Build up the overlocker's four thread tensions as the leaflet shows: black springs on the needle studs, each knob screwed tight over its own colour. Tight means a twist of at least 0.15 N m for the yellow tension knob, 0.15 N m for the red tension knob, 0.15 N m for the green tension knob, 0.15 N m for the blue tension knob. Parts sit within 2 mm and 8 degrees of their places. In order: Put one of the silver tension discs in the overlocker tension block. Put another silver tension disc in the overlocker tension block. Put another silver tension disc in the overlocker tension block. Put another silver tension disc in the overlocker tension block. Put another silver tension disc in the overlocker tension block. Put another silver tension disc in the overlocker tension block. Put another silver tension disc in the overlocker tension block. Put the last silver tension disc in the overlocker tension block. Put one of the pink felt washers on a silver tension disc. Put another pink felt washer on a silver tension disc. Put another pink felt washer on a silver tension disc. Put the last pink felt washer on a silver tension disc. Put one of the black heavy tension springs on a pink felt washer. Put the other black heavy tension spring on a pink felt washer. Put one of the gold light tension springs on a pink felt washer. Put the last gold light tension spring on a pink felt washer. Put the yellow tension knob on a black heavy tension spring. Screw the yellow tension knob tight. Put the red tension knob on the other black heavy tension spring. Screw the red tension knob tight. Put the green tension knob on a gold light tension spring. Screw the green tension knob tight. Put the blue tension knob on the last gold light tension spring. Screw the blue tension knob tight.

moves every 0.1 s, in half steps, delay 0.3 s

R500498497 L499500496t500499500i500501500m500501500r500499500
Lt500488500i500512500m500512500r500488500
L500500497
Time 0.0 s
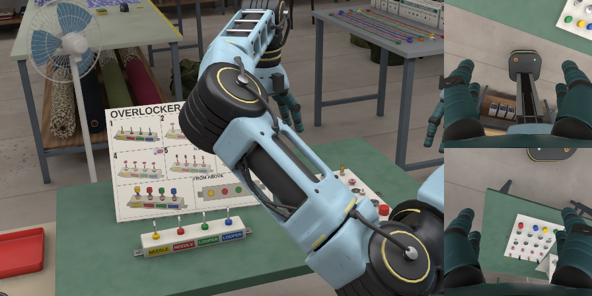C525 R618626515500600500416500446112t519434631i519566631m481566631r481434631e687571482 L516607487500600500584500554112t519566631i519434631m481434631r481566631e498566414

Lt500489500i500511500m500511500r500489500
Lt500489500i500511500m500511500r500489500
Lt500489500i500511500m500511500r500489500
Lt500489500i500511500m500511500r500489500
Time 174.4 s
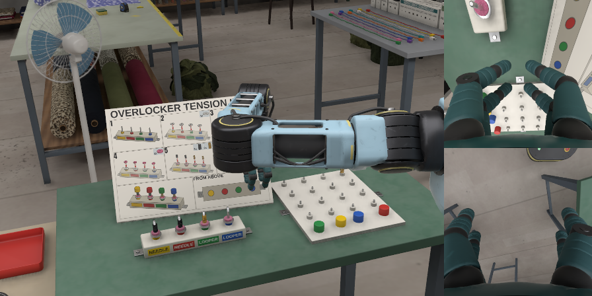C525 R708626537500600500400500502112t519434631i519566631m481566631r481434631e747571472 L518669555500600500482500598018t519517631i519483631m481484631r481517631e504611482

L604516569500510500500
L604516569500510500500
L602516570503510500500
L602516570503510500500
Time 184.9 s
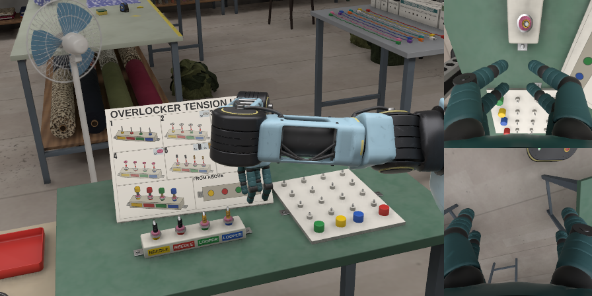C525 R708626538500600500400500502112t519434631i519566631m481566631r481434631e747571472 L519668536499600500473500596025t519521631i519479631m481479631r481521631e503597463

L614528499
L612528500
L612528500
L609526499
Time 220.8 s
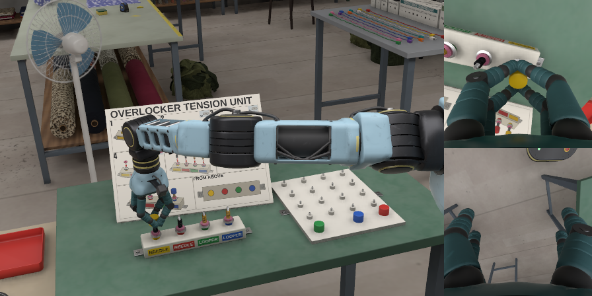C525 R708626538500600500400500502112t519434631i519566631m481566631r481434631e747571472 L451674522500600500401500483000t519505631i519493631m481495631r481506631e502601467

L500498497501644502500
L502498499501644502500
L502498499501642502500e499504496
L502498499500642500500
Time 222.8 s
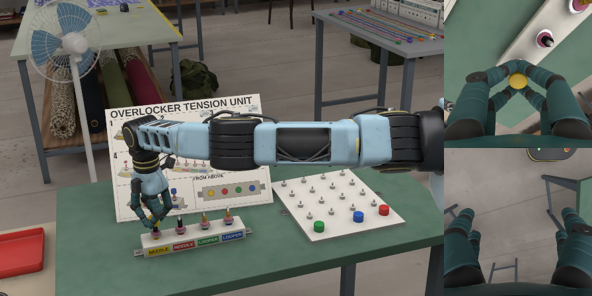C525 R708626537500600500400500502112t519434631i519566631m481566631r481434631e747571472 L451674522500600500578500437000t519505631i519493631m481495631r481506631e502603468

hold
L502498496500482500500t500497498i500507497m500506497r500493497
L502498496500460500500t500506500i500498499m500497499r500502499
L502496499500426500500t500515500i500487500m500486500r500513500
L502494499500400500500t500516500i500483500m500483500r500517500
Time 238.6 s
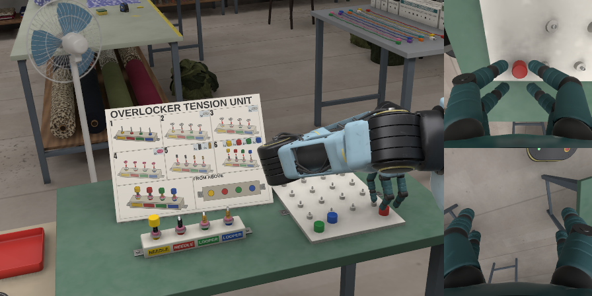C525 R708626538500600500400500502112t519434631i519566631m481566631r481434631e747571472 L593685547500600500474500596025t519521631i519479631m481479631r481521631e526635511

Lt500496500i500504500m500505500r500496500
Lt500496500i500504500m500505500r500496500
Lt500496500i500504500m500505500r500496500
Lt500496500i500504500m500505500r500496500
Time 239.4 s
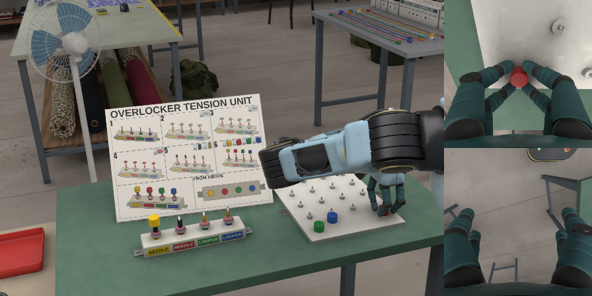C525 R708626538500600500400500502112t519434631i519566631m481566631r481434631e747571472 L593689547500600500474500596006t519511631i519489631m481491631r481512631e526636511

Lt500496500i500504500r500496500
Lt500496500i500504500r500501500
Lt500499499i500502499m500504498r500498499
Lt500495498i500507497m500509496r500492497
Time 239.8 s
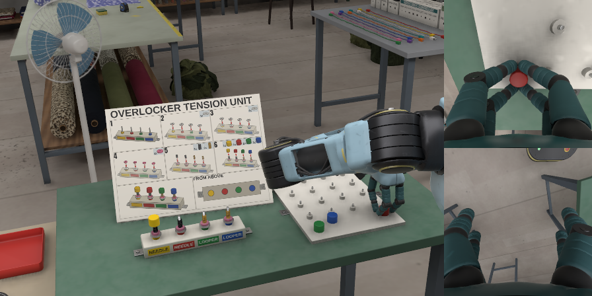C525 R708626538500600500400500502112t519434631i519566631m481566631r481434631e747571472 L593689547500600500474500596000t519507631i519492631m481494632r481509631e526636511

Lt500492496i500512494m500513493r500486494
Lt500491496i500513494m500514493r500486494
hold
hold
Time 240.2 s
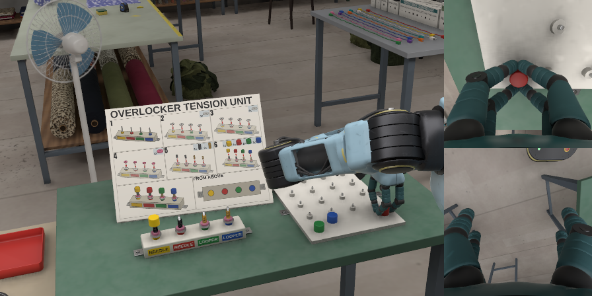C525 R708626538500600500400500502112t519434631i519566631m481566631r481434631e747571472 L593689547500600500474500596000t519505630i519494631m481496631r481507631e526636511

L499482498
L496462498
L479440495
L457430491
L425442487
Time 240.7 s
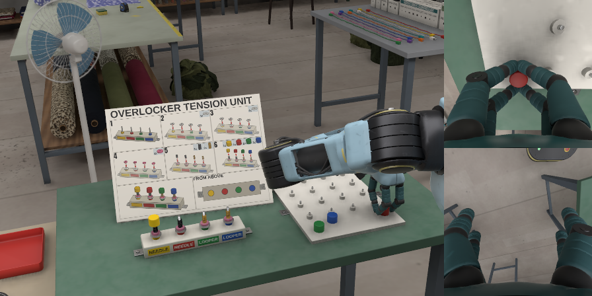C525 R708626538500600500400500502112t519434631i519566631m481566631r481434631e747571472 L593687547500600500474500596000t519505630i519494630m481496631r481507631e526636511

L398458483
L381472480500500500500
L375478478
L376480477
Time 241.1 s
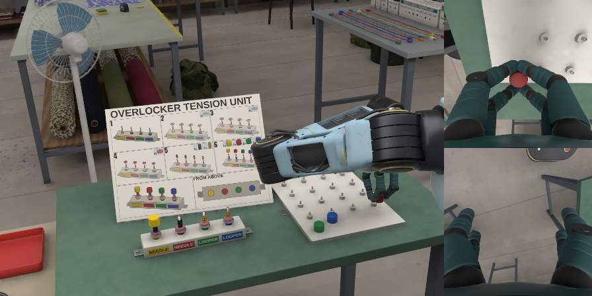C525 R708626538500600500400500502112t519434631i519566631m481566631r481434631e747571472 L582676546500600500474500596000t519505630i519494630m481496631r481507631e517629505

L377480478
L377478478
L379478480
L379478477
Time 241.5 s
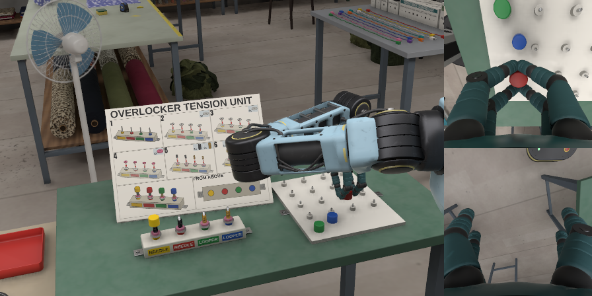C525 R708626537500600500400500502112t519434631i519566631m481566631r481434631e747571472 L563673542501600501474499597000t519505630i519494630m481496631r481507631e506617488

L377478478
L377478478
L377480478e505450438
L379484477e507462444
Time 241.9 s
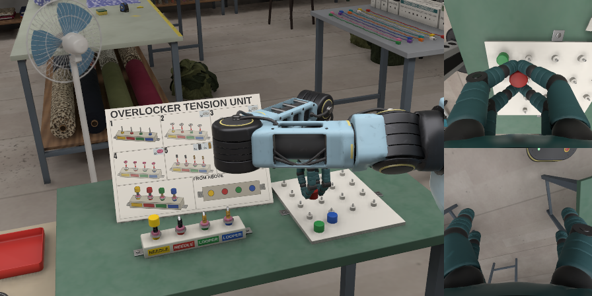C525 R708626537500600500400500502112t519434631i519566631m481566631r481434631e747571472 L539669538500600500474500597000t519505630i519494630m481496631r481507631e502603472

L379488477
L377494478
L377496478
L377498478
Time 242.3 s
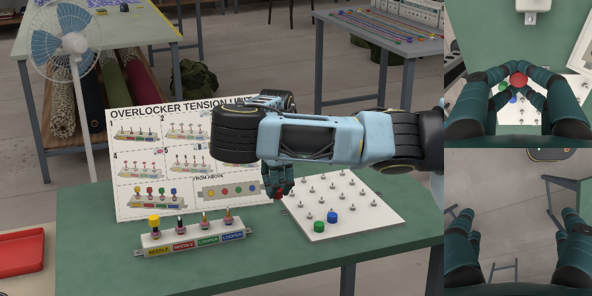C525 R708626537500600500400500502112t519434631i519566631m481566631r481434631e747571472 L517666535501600500474500597000t519505630i519494630m481496631r481507631e503595461

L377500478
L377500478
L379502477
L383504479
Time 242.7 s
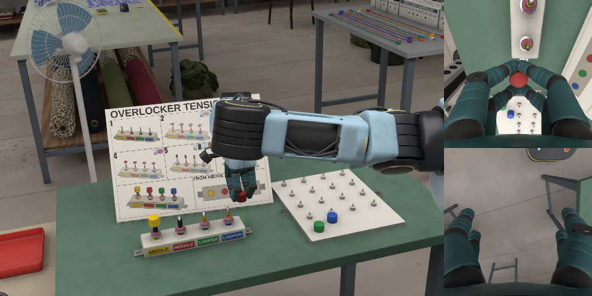C525 R708626538500600500400500502112t519434631i519566631m481566631r481434631e747571472 L495666531501600500474500597000t519505630i519494630m481496631r481507631e504592457

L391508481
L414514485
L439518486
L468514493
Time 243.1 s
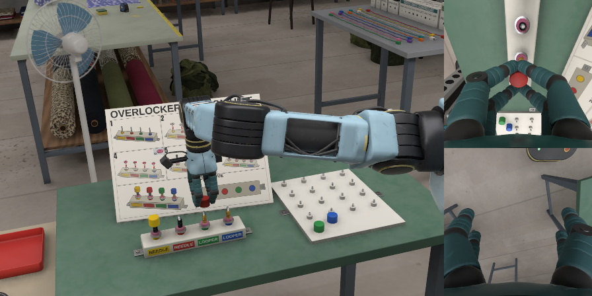C525 R708626537500600500400500502112t519434631i519566631m481566631r481434631e747571472 L474666528501600500474500596000t519505630i519494630m481496631r481507631e503593460

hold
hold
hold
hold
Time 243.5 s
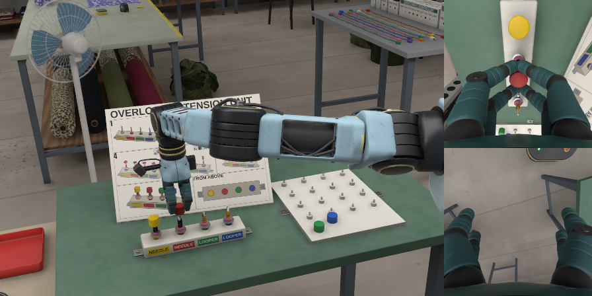C525 R708626538500600500400500502112t519434631i519566631m481566631r481434631e747571472 L465669526501600500474500596000t519505630i519494630m481496631r481507631e503596462

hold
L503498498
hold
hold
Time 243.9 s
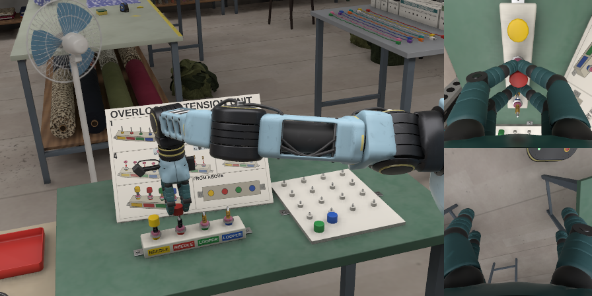C525 R708626538500600500400500502112t519434631i519566631m481566631r481434631e747571472 L466669526500600500474500596000t519505630i519494630m481496631r481507631e503595462

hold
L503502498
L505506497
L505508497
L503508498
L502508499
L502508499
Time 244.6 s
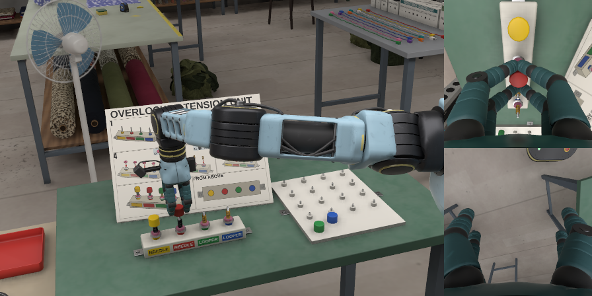C525 R708626538500600500400500502112t519434631i519566631m481566631r481434631e747571472 L466670526500600500474500596000t519505630i519494630m481496631r481507631e503595462

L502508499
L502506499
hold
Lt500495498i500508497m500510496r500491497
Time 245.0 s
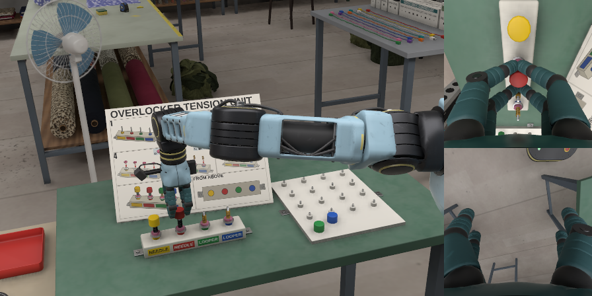C525 R708626538500600500400500502112t519434631i519566631m481566631r481434631e747571472 L466672526500600500474500596000t519505630i519494630m481496631r481507631e503596462

L503498498
Li500508496r500491496
hold
L502498499500508500500t499494497i500510495m500512494r500489495
L502498499500542500500t499493497i500512495m500513493r500487494
L502498499500584500500i500510495m500512494r500489495e499510498
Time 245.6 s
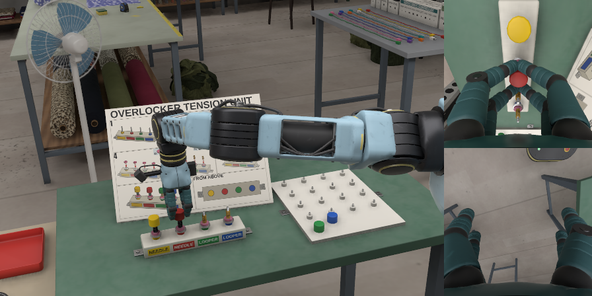C525 R708626538500600500400500502112t519434631i519566631m481566631r481434631e747571472 L466672526500600500474500596000t519505631i519494631m481496631r481508631e503596462

L502498499500618500500t500495498i500508496m500510495r500491496
L502500499501634502500t500494497i500510495m500511494r500489495
L502498499501640502500i500511495m500513494r500488494
L503498498500642500500t500493497i500513494m500514493r500487494
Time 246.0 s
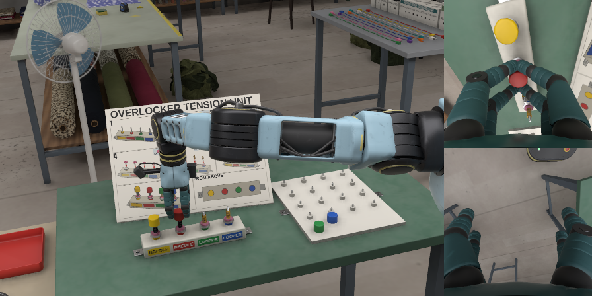C525 R708626537500600500400500502112t519434631i519566631m481566631r481434631e747571472 L466672526500600500525500597000t519505630i519493631m481496631r481508631e503597462

L503498498500644500500
L502500499500644500500
L503498498500644500500
L503498498500642500500
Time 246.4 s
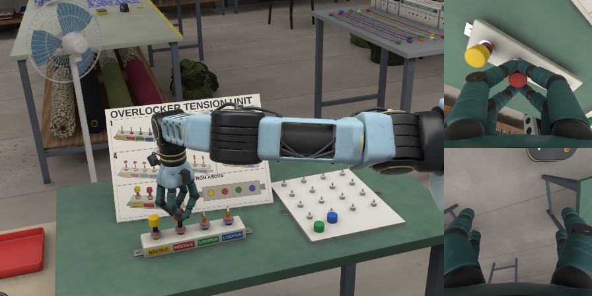C525 R708626538500600500400500502112t519434631i519566631m481566631r481434631e747571472 L466672526500600500585500553000t519505630i519493631m481496631r481507631e503597462

L503498498500642500500e499506498
L502498499500638500500
L503498498500614500500
L503498498500584500500
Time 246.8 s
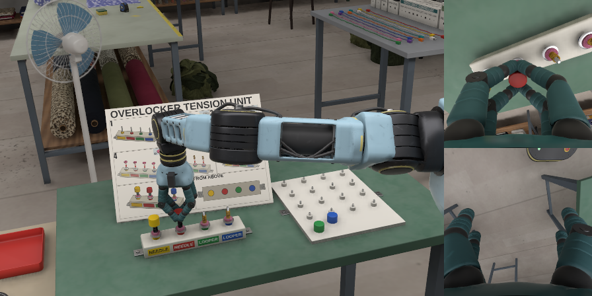C525 R708626538500600500400500502112t519434631i519566631m481566631r481434631e747571472 L466672526500600500591500459000t519505630i519493631m481496631r481507631e503597462

L503498498500548500500
hold
hold
hold
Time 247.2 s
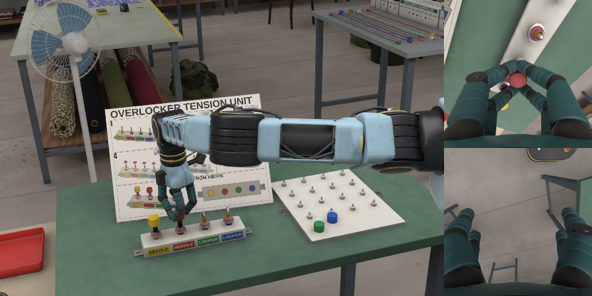C525 R708626538500600500400500502112t519434631i519566631m481566631r481434631e747571472 L466672526500600500563500422000t519505630i519493631m481496631r481507631e503598462

hold
L502498499500456500500t500495497i500511495m500512494r500489494
L502498499500414500500t500501499i500504498m500503497r500496497
L503498498500378500500t500507500i500495500m500493499r500504499
L503498498500364500500t500509501i500492501m500490500r500507501e500502497
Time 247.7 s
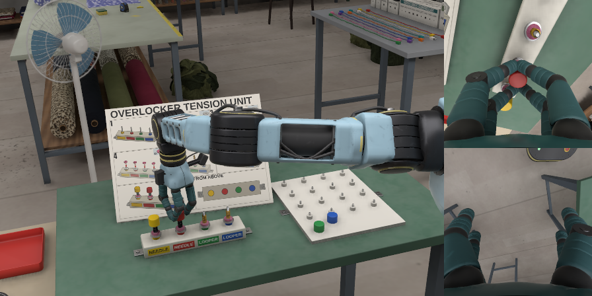C525 R708626538500600500400500502112t519434631i519566631m481566631r481434631e747571472 L466672526500600500562500421000t519505630i519493631m481496631r481507631e502598462

L503498498501358502500i500492501r500507501
L502498499501358502500
L500498497500358500500
L500498497500358500500
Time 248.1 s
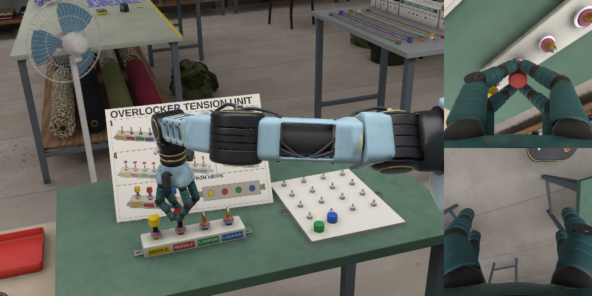C525 R708626538500600500400500502112t519434631i519566631m481566631r481434631e747571472 L466672527500600500600500493009t519513631i519488631m481488631r481512631e502598462

L502498499500356500500
L502498499500356500500
L502498499500356500500e500502500
L500498497501358502500
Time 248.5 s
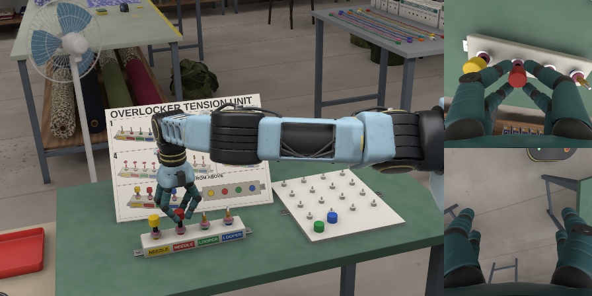C525 R708626538500600500400500502112t519434631i519566631m481566631r481434631e747571472 L466672526500600500577500564013t519515631i519485631m481486631r481515631e503597462

L502498499500358500500
L502498499500358500500
L502498499500356500500
L502498499500356500500
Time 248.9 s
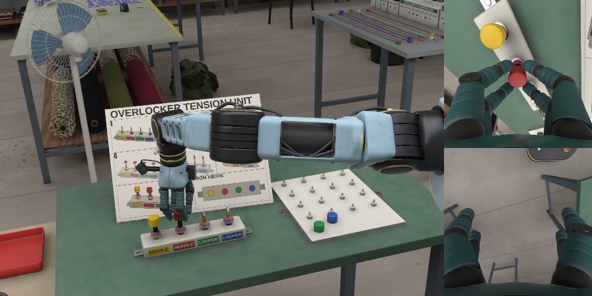C525 R708626538500600500400500502112t519434631i519566631m481566631r481434631e747571472 L466673526500600500500500600013t519515631i519485631m481486631r481515631e503597462

L502498496500358500500
L502498496500358500500e500500500
L502498496500358500500
L502498499500356500500
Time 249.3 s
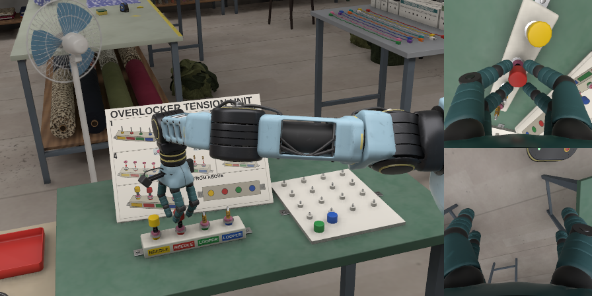C525 R708626538500600500400500502112t519434631i519566631m481566631r481434631e747571472 L466673527500600500423500563013t519515631i519485631m481486631r481515631e503596463

L502498499500356500500
L502498499500356500500
L502498499502358499500e498504501
L500498497502358499500
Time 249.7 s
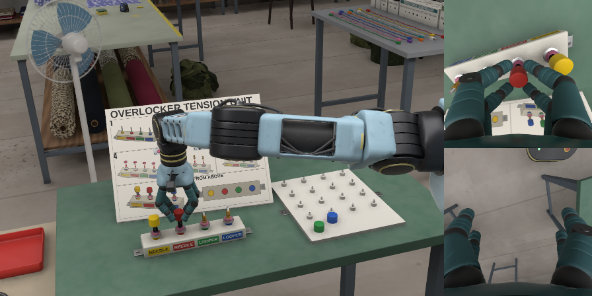C525 R708626537500600500400500502112t519434631i519566631m481566631r481434631e747571472 L466672526500600500402500481013t519515631i519485631m481486631r481515631e503595463

L500498497502358499500
L500498497500362500500t500495500i500506500m500506500r500495500
L502498499500386500500
L502498499500418500500t500495500r500495500
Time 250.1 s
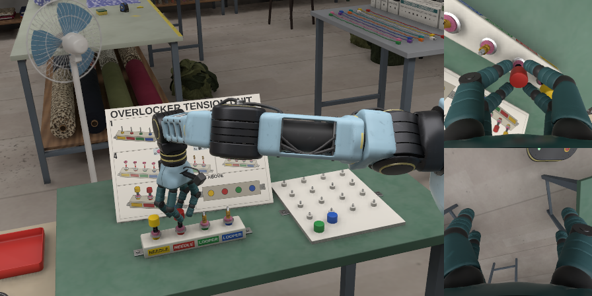C525 R708626538500600500400500502112t519434631i519566631m481566631r481434631e747571472 L466672526500600500452500413013t519515631i519485631m481486631r481515631e503595463

L503498498500454500500t500495500i500506500m500506500r500495500
Lt500495500i500506500m500505500r500495500
L502498499t500495500r500495500
Lt500497499i500505498m500506498r500495498
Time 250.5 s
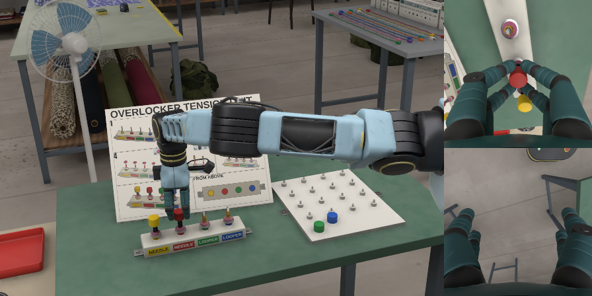C525 R708626538500600500400500502112t519434631i519566631m481566631r481434631e747571472 L466673526500600500515500401003t519510631i519491631m481491631r481510631e503595463

Lt500495498i500507497m500508497r500493497
L503498498500506500500t500494497i500509496m500509496r500492496
L503498498500542500500r500493497
L503498498500584500500
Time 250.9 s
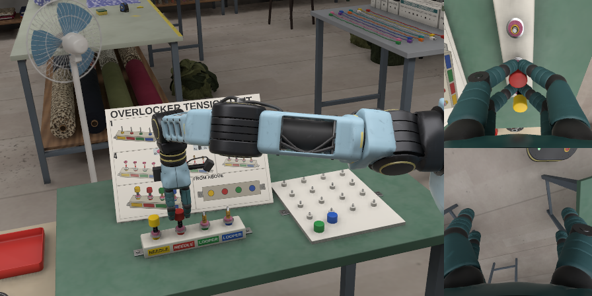C525 R708626538500600500400500502112t519434631i519566631m481566631r481434631e747571472 L466673526500600500519500402000t519506631i519494632m481494632r481507631e503595463

L502498499500618500500r500492497
L502498499500634500500t500494497i500510495m500510495r500491496
L502498499500640500500t500493497i500511495m500511495r500489496e499510496
L503498498500642500500t500492496i500513494m500512494r500488494
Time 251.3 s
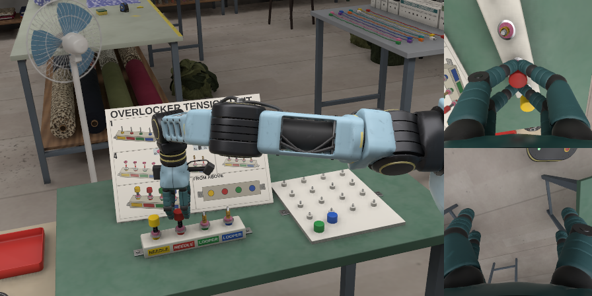C525 R708626537500600500400500502112t519434631i519566631m481566631r481434631e747571472 L466673526500600500469500405000t519506631i519494632m481495631r481507631e503595463

L503498498500644500500t500491496i500514493m500513494r500487494
L503498498500644500500i500515493m500514493r500485493
L503498498500644500500
L502498499500642500500
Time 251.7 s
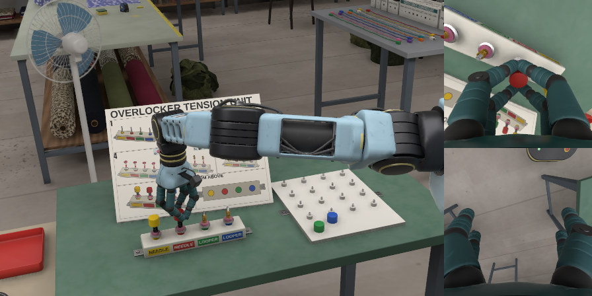C525 R708626537500600500400500502112t519434631i519566631m481566631r481434631e747571472 L466673526500600500412500453000t519505631i519494632m481495631r481507631e503596463

L502498499501642502500
L502498499501642502500
L502498499501644502500
L502498499500644500500e501506494
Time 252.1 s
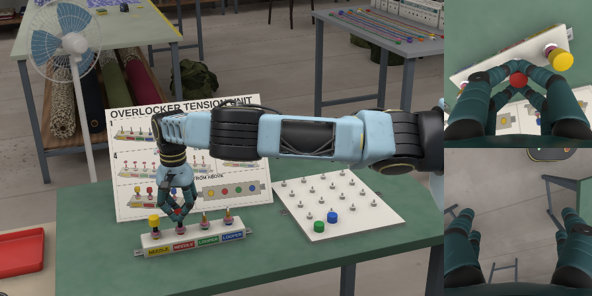C525 R708626537500600500400500502112t519434631i519566631m481566631r481434631e747571472 L466673526500600500412500547000t519505631i519494632m481495631r481507631e503596463

L502498499500644500500
L502498499500642500500
L502498499501642502500r500486493
L503498498501642502500
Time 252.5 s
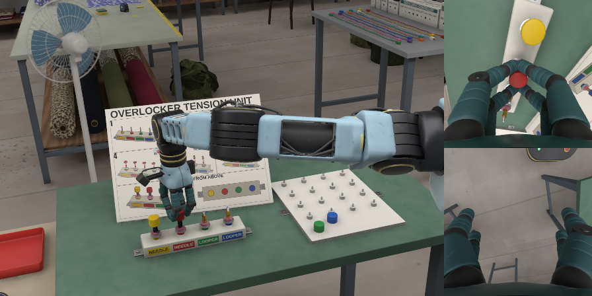C525 R708626538500600500400500502112t519434631i519566631m481566631r481434631e747571472 L466673526500600500470500595000t519505631i519494632m481495631r481507631e503597463

L503498498500644500500
L502498499500644500500
L502498499500644500500e499508498
L503498498500642500500
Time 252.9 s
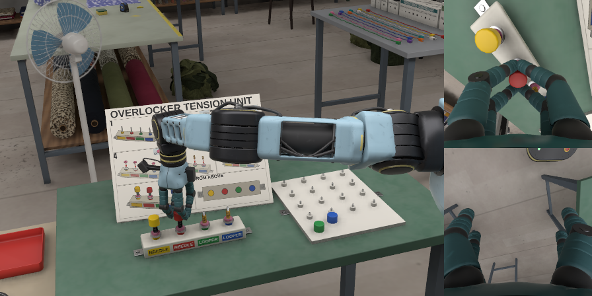C525 R708626537500600500400500502112t519434631i519566631m481566631r481434631e747571472 L466673526500600500554500584000t519505631i519494632m481495631r481507631e503597462

L503498498500642500500
L503498498500644500500
L503498498500644500500
L503498498500638500500
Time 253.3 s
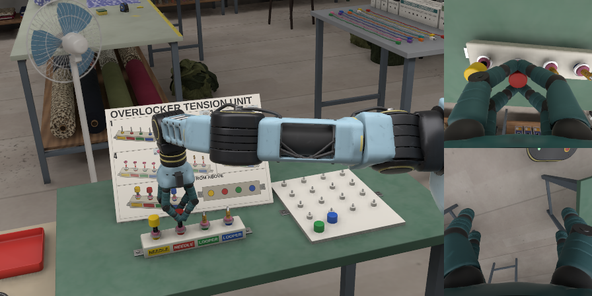C525 R708626538500600500400500502112t519434631i519566631m481566631r481434631e747571472 L466673526500600500600500502000t519505631i519494632m481495631r481506631e503598462

L502498499500614500500
L502498499500582500500
L502498499500546500500
hold
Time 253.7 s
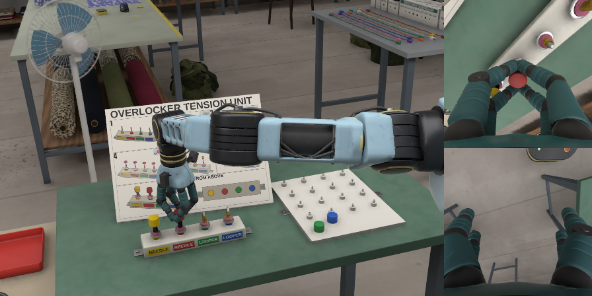C525 R708626538500600500400500502112t519434631i519566631m481566631r481434631e747571472 L466673526500600500576500435000t519505631i519494632m481495631r481507631e503597462

L503498498500506500500t499494497i500511494m500510495r500490495
hold
hold
L502498499500458500500i500511495e500506497
